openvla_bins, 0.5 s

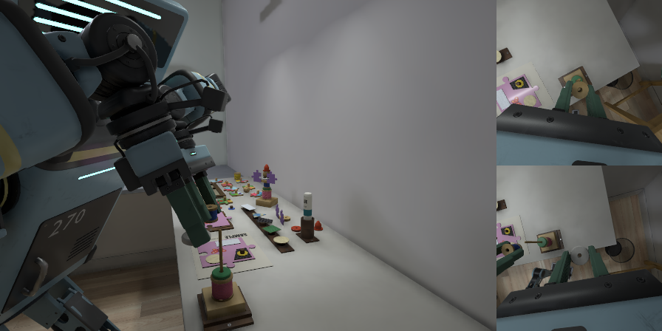R -64 77 336, 38 89 26, 29 15 -95, 35. L -72 84 498, 44 90 -2, -39 17 -90, 26. Base. Camera 359, -2 -99 -17

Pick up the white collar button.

128 128 128 128 128 128 71 141 142 126 126 128 128 51 128 128 128
